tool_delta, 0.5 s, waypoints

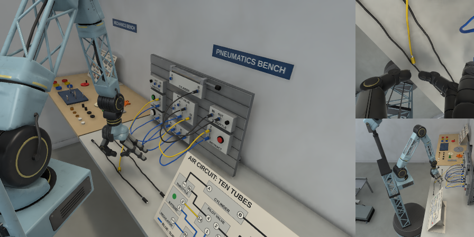R -242 675 829, 4 100 -1, 100 -4 -3, 15, tips 0 -20 158, 30 122 159, 0 18 160, -30 125 157. Base. Camera 769, 3 49 87, 100 -5 0

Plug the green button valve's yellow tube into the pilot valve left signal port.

R534486583500503444499t500500500i500503497m500500500r500500501 B500500500
